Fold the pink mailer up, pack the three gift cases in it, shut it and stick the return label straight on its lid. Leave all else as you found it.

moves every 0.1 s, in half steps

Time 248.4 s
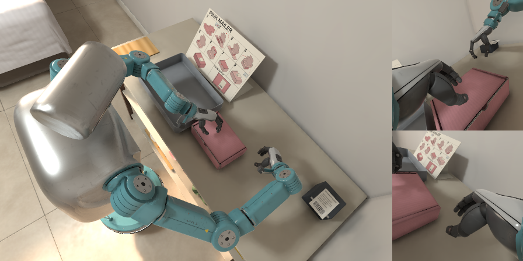C563 R589714321474594523547492588038t515519625i521572626m504572625e536683250 L537708353532590470406528481030t515477624i521432625m504431625e453682418

R522488457511524472500t500502499i500496499 L496478587511534516500t500491500i500505500m500510500
R522488457513524472500t501511498i500489498m500493499 L494482586511534516500t500491500i500505500m500505500
R522490457513524474500t500503500i500498500m500498500 L491486584512534514500t500497500i500503500m500503500
R524492460511524474500t501508499i500496499m500498499 L487490581514534511500t500497500
R524492460511524472500t500498501i500504501m500502500 L483496580515534507500i500502499m500502499
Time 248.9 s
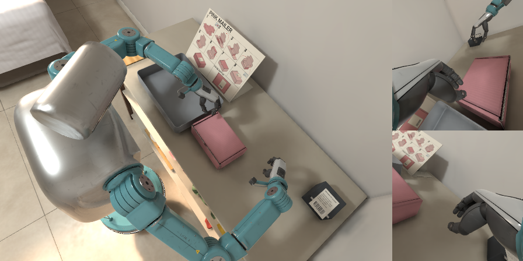C563 R597711311504593535560469574023t516528624i521565625m504567625e527681231 L534704375513596475402517514015t515469624i521439625m504439625e444665432

R522490459511524472500t500498500 L481502580517536505500t501494498i500504498m500503499
R522490457511524474500 L479504580517536505500t500499500i500501500m500501500
R524492460511524474500i500501500 L480506578517536505500t500496499i500502500m500501500
R523492462511524472500 L480506578518536503500t500494498i500504499m500501499
R521492461511524472500 L478508577518536503500t500501500i500498500m500499500
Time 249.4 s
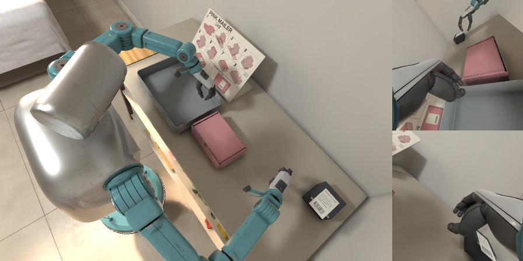C563 R604708300536584540564447556028t515525624i521568625m504568625e519677220 L528705397503599487412509546005t515463623i521444624m504441624e438661436

R521492463511524472500 L477508579518536503500t500503501i500497501
R523492462511524474500 L477508579518536503500m500498501e497494504
R523494462509524475500 L481506572518534503500e502490500
R515496474505516483500 L488504545512522502500
R506500489 L495500515
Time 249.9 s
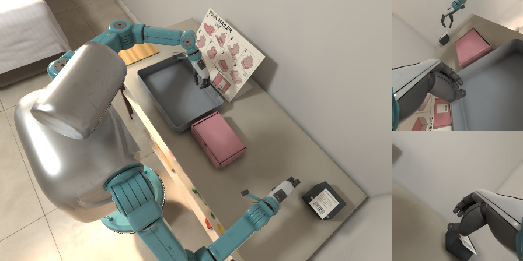C563 R609705292558572539560431540028t515525624i521568625m504568625e509694222 L523707413500600499426501567012t515467624i521440625m504440625e437660437

L500502502502502500500
hold
hold
L500500500 B500496500
B500485500
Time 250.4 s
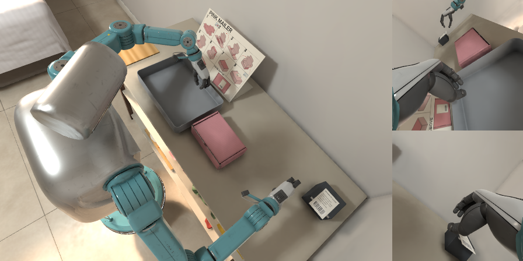C563 R610705291558572538560430540028t515525624i521568625m504568625e509694221 L524707413500600499427500568013t515467624i521440626m504440625e437660436

B500470501
B500456501
B501448501
B501445500
B500447501
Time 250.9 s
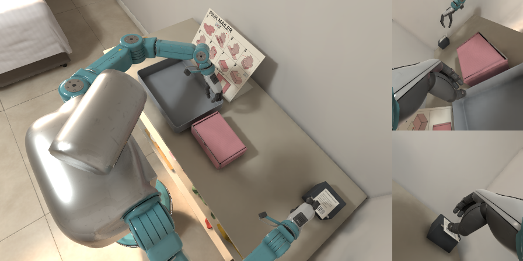C563 R625706270558572538560430540028t515525624i521568625m504568625e523694203 L539707392500600500426500568013t515467624i521440626m504440625e451660417

B500454501
B500466501
B500482500
hold
hold
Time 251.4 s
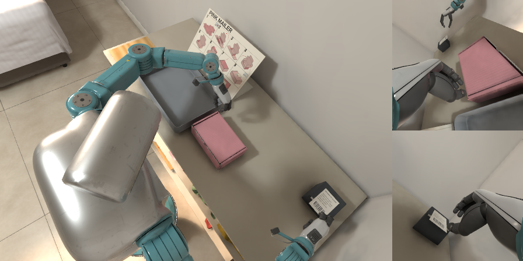C563 R633706260558572539560430540028t515525624i521568625m504568625e532694190 L546707382500600500426500567013t515467624i521440626m504440625e460660404

hold
hold
hold
hold
hold
hold
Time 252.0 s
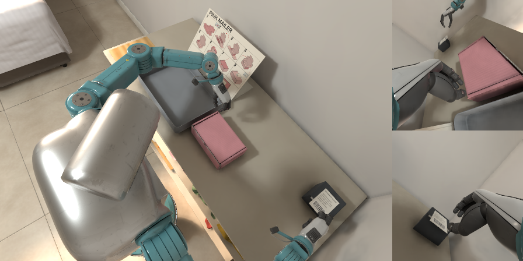C563 R632706260558572538560430540028t515525624i521568625m504568625e532694190 L546707382500600500426500567013t515467624i521440626m504440625e459660405

R527520517
R549536533
R540528528
hold
hold
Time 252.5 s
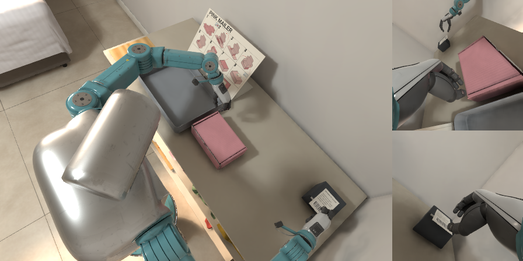C563 R639711265558572539560430540028t515525624i521568625m504568625e538695196 L546707382500600500426500567013t515467624i521440626m504440625e459660405

hold
R502502500
hold
hold
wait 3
R498500502
